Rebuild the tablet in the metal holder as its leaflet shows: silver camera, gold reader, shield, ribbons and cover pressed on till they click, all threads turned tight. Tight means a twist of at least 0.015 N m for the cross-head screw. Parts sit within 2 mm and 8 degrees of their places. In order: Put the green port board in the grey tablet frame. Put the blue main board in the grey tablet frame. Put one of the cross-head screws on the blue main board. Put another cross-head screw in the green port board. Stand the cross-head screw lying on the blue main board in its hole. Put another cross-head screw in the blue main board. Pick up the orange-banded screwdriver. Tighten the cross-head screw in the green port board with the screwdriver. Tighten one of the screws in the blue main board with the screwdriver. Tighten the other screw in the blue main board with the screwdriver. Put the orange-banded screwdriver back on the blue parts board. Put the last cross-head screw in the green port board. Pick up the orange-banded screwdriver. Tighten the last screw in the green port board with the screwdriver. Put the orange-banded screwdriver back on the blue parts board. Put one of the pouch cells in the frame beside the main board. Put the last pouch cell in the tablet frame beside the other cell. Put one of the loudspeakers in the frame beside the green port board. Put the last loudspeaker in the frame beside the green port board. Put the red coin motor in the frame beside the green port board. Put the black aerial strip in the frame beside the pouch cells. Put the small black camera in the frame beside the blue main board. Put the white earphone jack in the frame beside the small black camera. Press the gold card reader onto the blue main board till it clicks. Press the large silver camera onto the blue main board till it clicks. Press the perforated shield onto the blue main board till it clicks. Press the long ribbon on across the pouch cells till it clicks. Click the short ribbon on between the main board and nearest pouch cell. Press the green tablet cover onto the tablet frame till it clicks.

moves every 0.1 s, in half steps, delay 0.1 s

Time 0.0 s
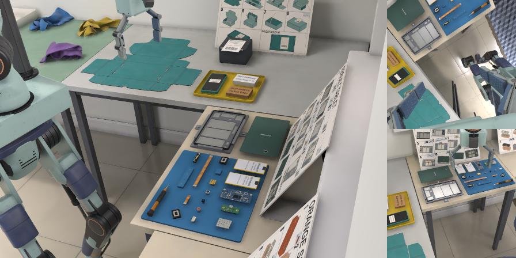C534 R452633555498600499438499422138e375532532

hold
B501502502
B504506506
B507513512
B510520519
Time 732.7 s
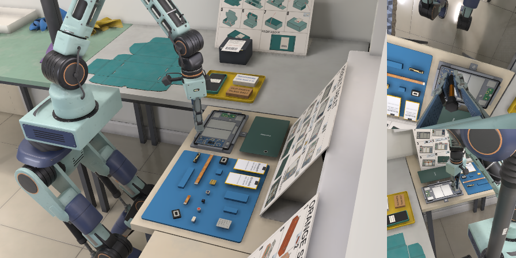C534 R492696543504600500483501599012e434571584

hold
R500502500500454500500
R501502498499408502500
R502500496500392500500
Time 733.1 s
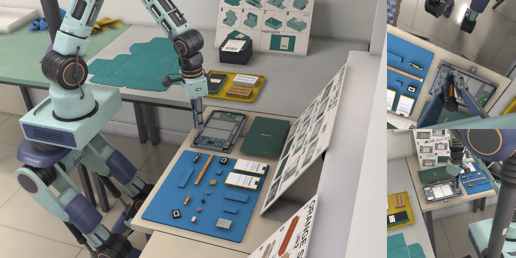C534 R492696543504600501451501587012e434569579

R501500498500392500500
R501500498500392500500
R503498499500392500500
R503498499500392500500e501494470
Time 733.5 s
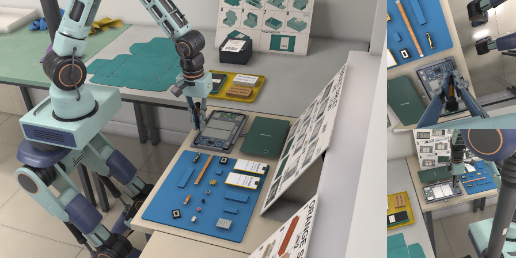C534 R492696542502600502403502523012e434566569

R503500499500390500500
R504502502500392500500
R504500502502392501500
R502500501500392500500
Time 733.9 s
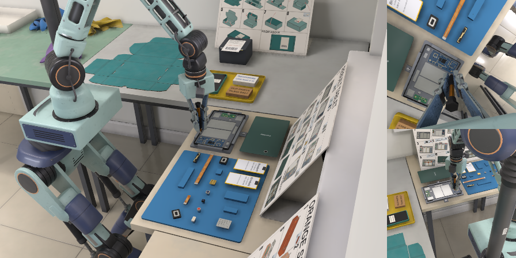C534 R493696542500600503417502444012e434565563

R502500501500390500500
R501500503500392500500
R501500503500392500500e502500487
R503500504500392500500
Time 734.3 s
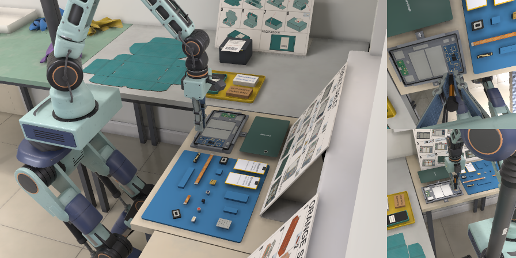C534 R493696543498600501485501401012e434564559

R502500505500398500500
R501500503500436500500
R499500502
hold
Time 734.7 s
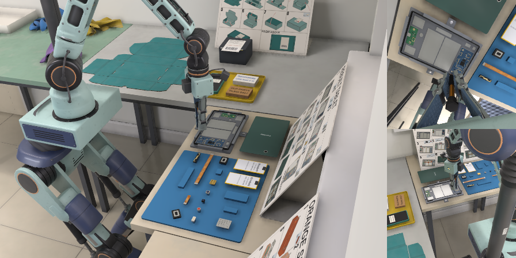C534 R493696543498600500534501406012e434564556

hold
R500504500
R501508498
R501510498
R500510500500508500500
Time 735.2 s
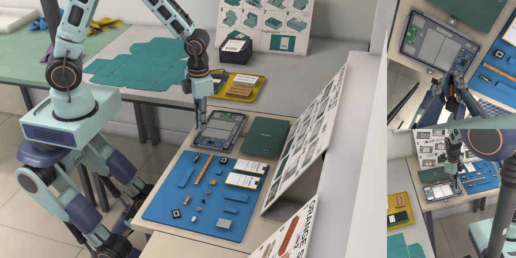C534 R493697543498600500534501406012e435565556

R501514498500548500500
R501520498499592502500
R499522497499612502500
R496522498500616500500
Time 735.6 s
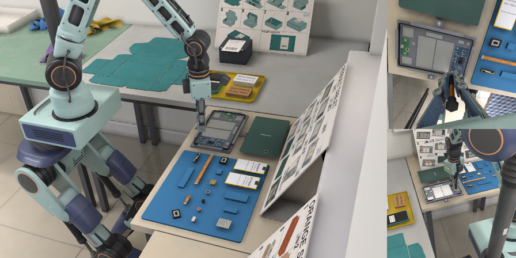C534 R494697543498600502488501401012e436565559

R496522498500616500500
R496522498499610502500e509512531
R497520501499568502500e510512525
R497520501499524502500
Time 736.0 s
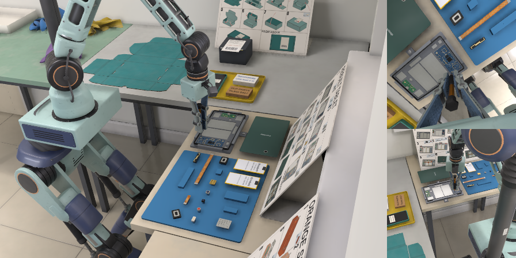C534 R493697542500600504421502439012e436566564

hold
hold
R497506501
R497494501498502499500
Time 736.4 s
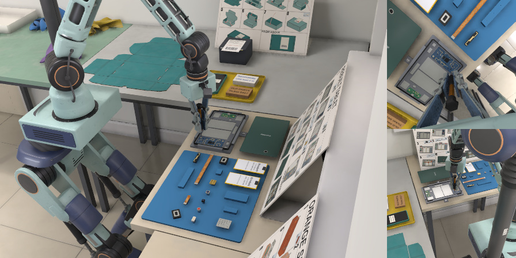C534 R493697542500600504418502443012e435566564

R497492501
hold
hold
hold
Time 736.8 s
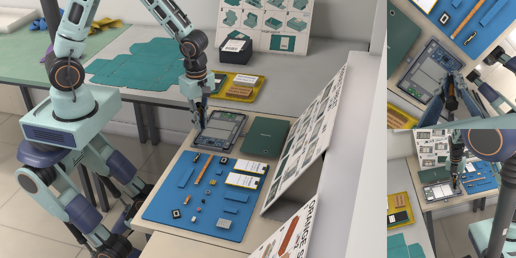C534 R493696542500600503418502443012e434565564

R500496500498498499500
R500494500496498498500
hold
hold
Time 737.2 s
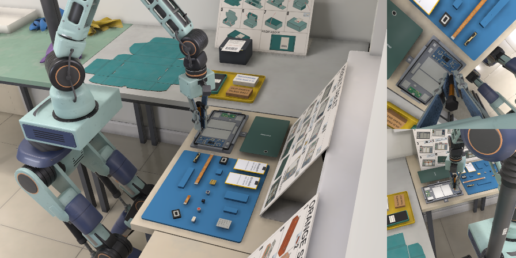C534 R493695543501600502418502442012e433565564

hold
R499488497502502501500
R495476491503506504508
R485474471508514506500
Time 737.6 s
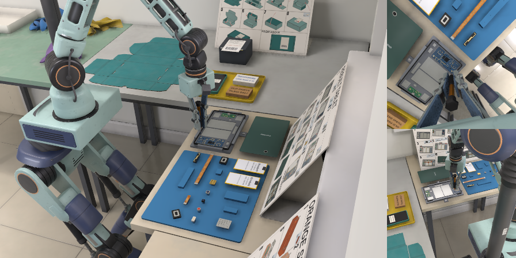C534 R493693542501600502418502443012e432564564

R476482448514522509500
R468490429520530510500
R462494417522536510500
R460498409524538510500
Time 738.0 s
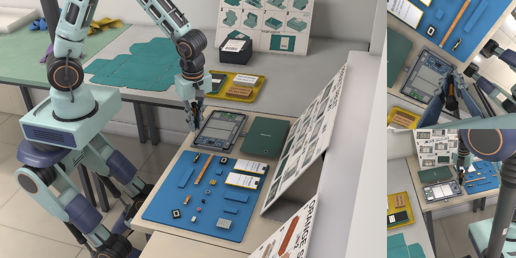C534 R487690530496599514408502460012e434564555

R460500407527538509500
R460504409528538507500e543530434
R459508407526538506500
R460510407525538503500
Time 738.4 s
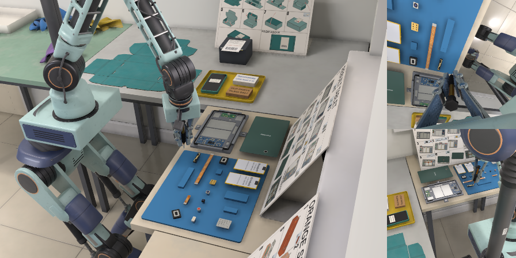C534 R478690509498593535401502489012e443571539

R460514409527540500500
R461518412526538497500
R465524416524536496500
R472528433520530496500
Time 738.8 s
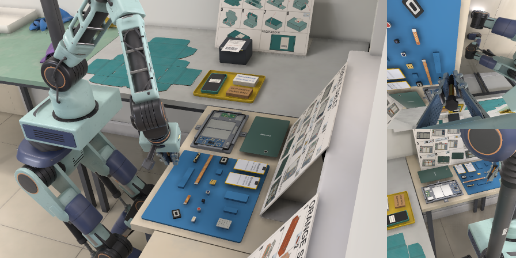C534 R469693489511584553402501518012e447581517

R478530449515526496500
R486530469511518496500
R494528484505510498500
R497520492492506503500
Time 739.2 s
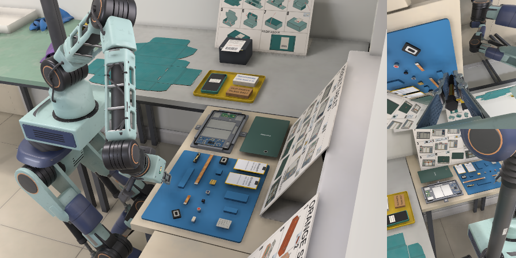C534 R465700479522577560406501534013e447590504

R497510496481502506500
R498504499476500508500e511472550
R501506498475500510500
R501506498475500510500
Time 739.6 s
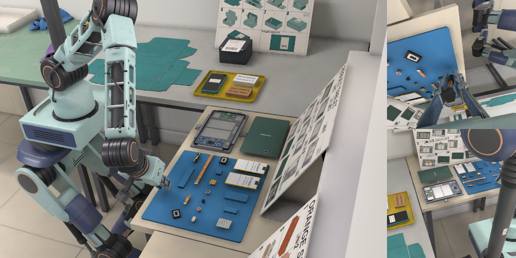C534 R464702478520585548407501536013e448585513

R500506500476500508500
R500506500478500509500
R500504500478500509500
R500504500477498511500
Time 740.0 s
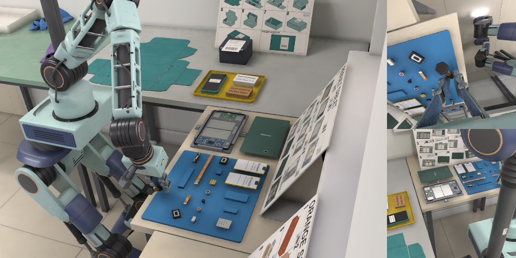C534 R464703478514594532407501536013e449579523

R500506500475500510500
R500506500476500508500
R500506500478500509500
R502506501478500509500
